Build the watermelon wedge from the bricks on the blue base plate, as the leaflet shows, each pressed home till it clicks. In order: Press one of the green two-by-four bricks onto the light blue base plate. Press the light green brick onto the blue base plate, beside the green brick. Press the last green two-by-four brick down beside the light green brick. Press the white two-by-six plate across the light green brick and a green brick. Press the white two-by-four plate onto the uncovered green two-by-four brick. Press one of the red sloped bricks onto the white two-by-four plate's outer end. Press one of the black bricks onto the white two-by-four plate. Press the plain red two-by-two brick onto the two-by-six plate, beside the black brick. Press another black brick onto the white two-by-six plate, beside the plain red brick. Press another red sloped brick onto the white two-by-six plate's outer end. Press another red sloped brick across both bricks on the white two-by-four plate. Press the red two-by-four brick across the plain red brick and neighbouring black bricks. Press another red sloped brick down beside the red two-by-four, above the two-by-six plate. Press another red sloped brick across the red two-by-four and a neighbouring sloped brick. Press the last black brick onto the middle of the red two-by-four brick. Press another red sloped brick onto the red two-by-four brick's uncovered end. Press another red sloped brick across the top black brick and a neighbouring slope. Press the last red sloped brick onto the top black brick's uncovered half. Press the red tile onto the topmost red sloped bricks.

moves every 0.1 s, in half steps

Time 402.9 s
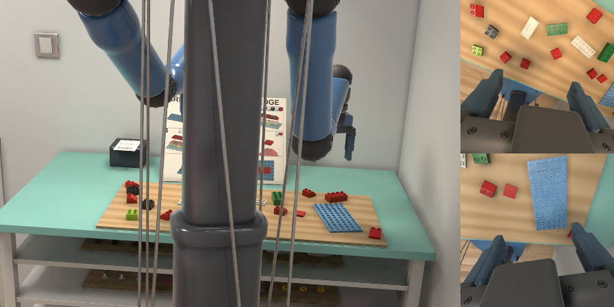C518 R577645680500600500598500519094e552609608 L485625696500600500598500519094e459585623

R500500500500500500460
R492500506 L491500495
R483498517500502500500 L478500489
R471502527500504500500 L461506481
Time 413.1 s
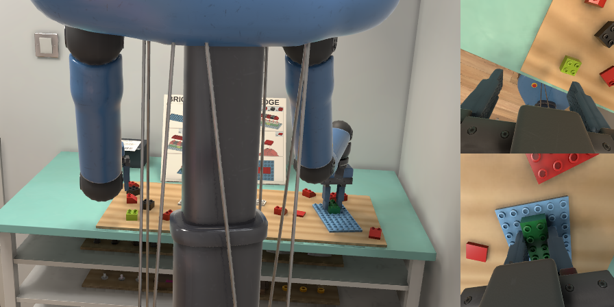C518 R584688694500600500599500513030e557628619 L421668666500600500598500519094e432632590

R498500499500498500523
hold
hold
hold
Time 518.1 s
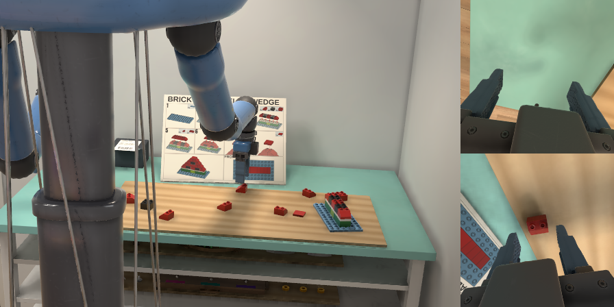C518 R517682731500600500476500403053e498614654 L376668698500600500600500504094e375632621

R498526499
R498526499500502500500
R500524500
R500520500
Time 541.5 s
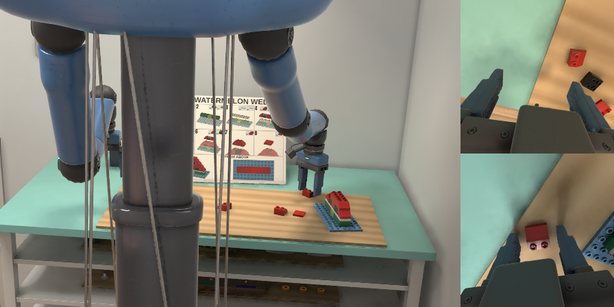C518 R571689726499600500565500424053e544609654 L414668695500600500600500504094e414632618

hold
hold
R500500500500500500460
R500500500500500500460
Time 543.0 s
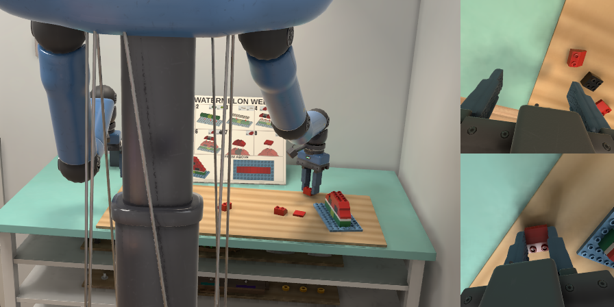C518 R572686725500600500569500427030e544611652 L414668695500600500600500504094e414632618

R515446462500466500500
R522438448500454500500
R529438437500444500500
R531450429497436500500
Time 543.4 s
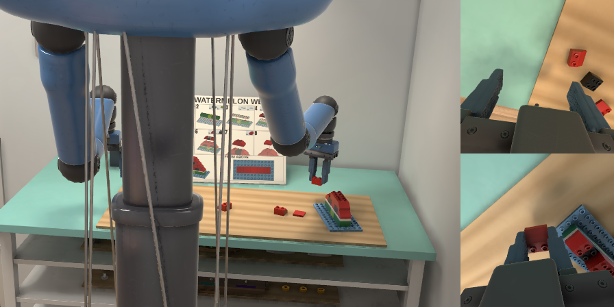C518 R577673714500600501589501454030e544620641 L414668695500600500600500504094e414632618

R532464424497432500500
R530480433498438499500
R525494445498448499500
R519502458499460502500
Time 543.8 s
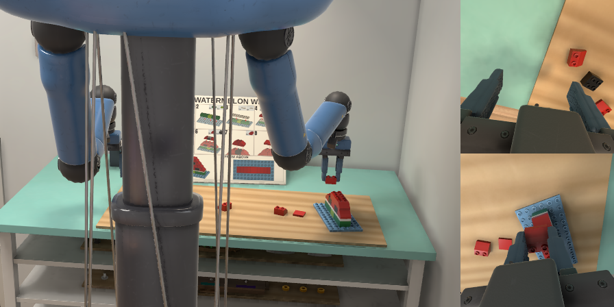C518 R583668700500600500600500499030e544625632 L414668695500600500600500504094e414632618

R514506469499472502500
R508504485498486499500
hold
hold
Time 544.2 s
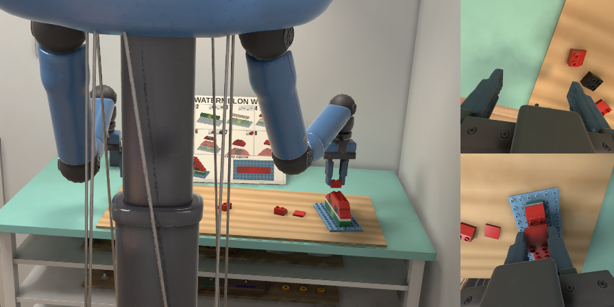C518 R585669696500600499599500512030e544626629 L414668695500600500600500504094e414632618

hold
hold
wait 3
R500504500
R501510498
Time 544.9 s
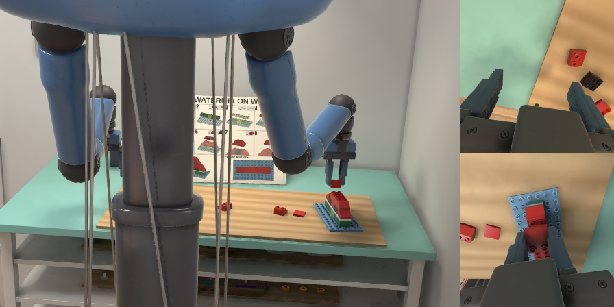C518 R585669696500600499599500512030e544626629 L414668695500600500600500504094e414632618

R500514497
R498514499
R498514499
R501514498
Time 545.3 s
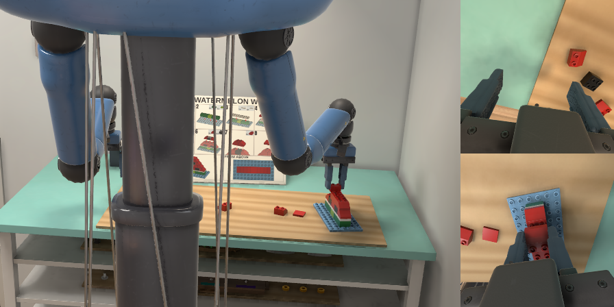C518 R585673695500600499599500512030e544627629 L414668695500600500600500504094e414632618

R501514498
R500512497
R498510499
R500510500
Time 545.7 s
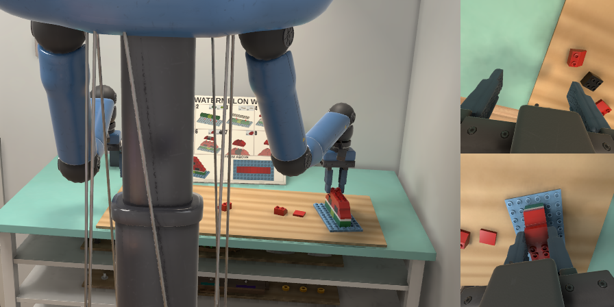C518 R585676695500600499599500512030e543627628 L414668695500600500600500504094e414632618

R500512500
R500516500
R500520500
R501522498
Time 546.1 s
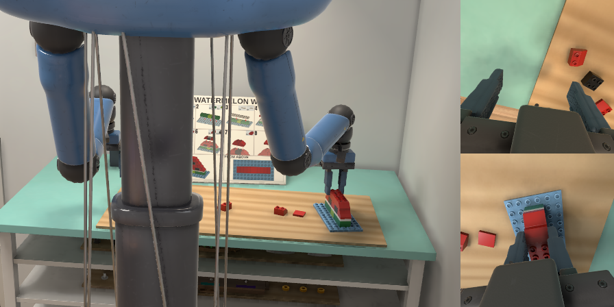C518 R585677695500600500599500512030e543627628 L414668694500600500600500504094e414632618

R501520498
hold
R500514500
R500510500
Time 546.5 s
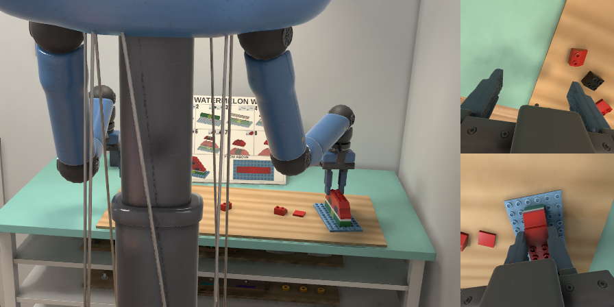C518 R585677695500600500599500512030e543627628 L414668694500600500600500504094e414632618

R500506500
R500502500
hold
hold
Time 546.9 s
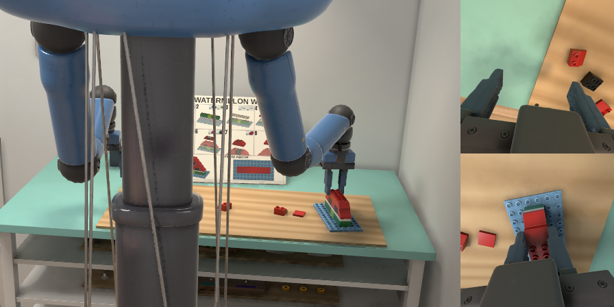C518 R585677695500600500599500512030e543627628 L414668695500600500600500504094e414632618

R501502498502500501523
hold
hold
hold
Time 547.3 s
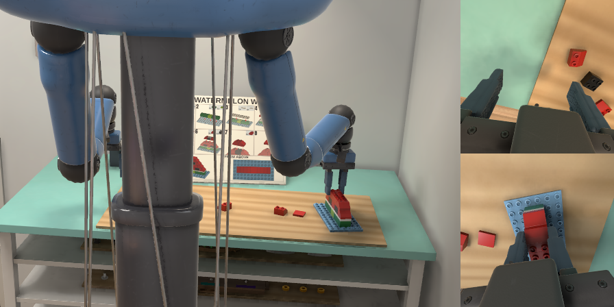C518 R585677695500600500599500512034e543627628 L414668695500600500600500504094e414632618

hold
hold
hold
hold
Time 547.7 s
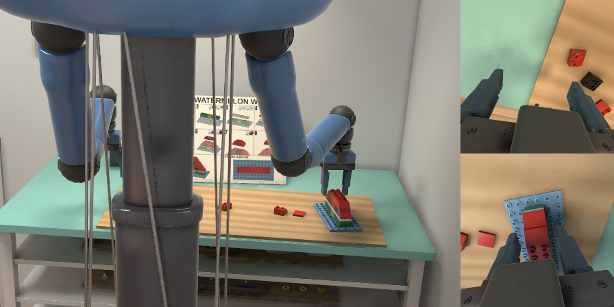C518 R585677695500600500599500512053e543627628 L414668695500600500600500504094e414632618

R500484500
R500470500
R500466500
R497466500
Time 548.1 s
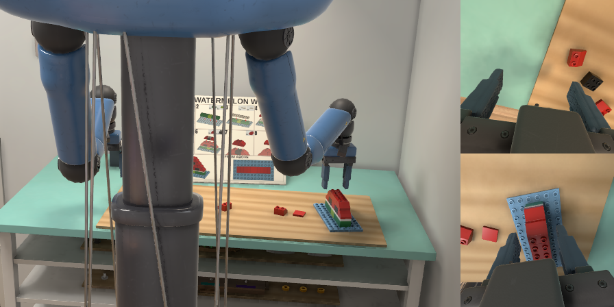C518 R585671695500600500599500512053e544627628 L414668695500600500600500504094e414632618

R483466501500494500500
R465470504500486500500
R445482508497480500500
R427494510497474500500
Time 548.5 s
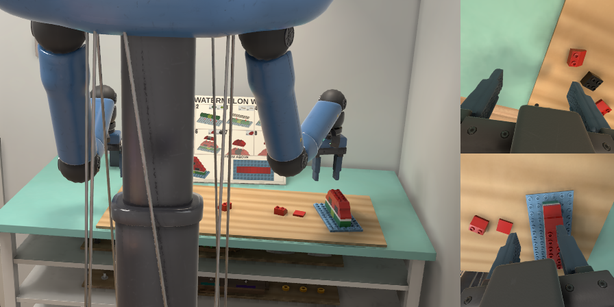C518 R576666697500600499597500524053e541627628 L414668695500600500600500504094e414632618

R406500510500464500500
R390500513502458501500
R383500514500456500500
R382500516500456500500
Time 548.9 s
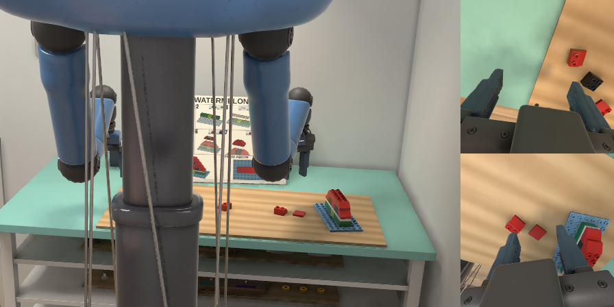C518 R551666699501600500585499553053e532630626 L414668695500600500600500504094e414632618

R382500516499456502500
R383500514499454502500
R383500514502454501500
R383500514502456501500
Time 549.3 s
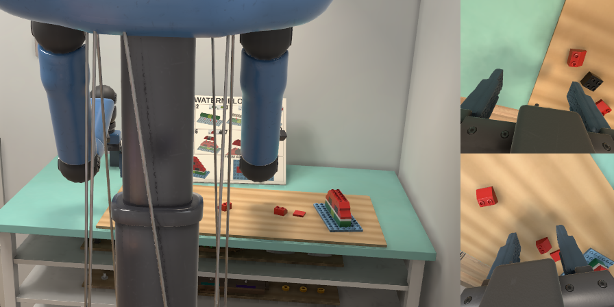C518 R525666703501600500561500579053e523631626 L414668695500600500600500504094e414632618

R382500516500456503500
R383500517499456502500
R383502517500456500500
R382508516502456501500
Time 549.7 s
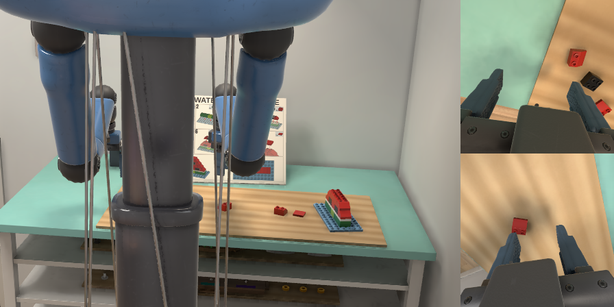C518 R499667706501600500531500595053e514629630 L414668695500600500600500504094e414632618

R383522514500456503500
R386534514499456502500
R400540513502462501500
R417540512502468501500
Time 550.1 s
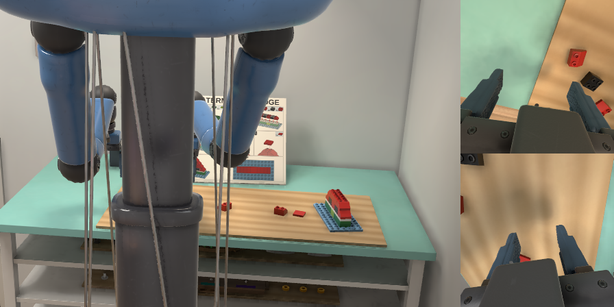C518 R475675709501600499500501600053e505625635 L414668695500600500600500504094e414632618

R440538508502476501500
R459532507502484501500
R480518504
R494504500
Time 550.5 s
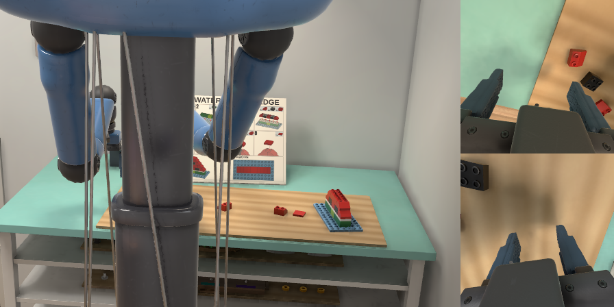C518 R467680710501600500489500599053e500623637 L414668695500600500600500504094e414632618

hold
hold
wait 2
R502500501
hold
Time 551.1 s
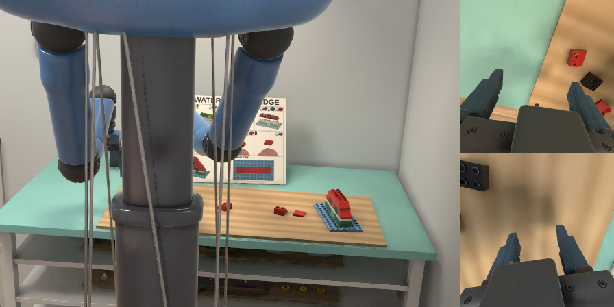C518 R467680710500600500490500599053e500623637 L414668695500600500600500504094e414632618

hold
hold
B499503500
B498511500
B496522500
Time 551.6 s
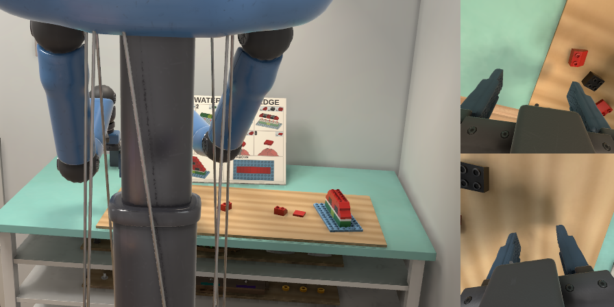C518 R466680710500600500490500599053e498623637 L413668695500600500600500504094e411632618

B493533500
B491540500
B491544499
B491544499
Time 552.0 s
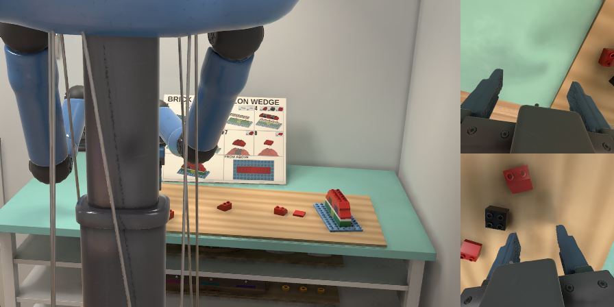C518 R449680705501600500490500599053e482623633 L395668690500600500600500504094e395632613

B492540500
B493532500
B495523500
B498512500
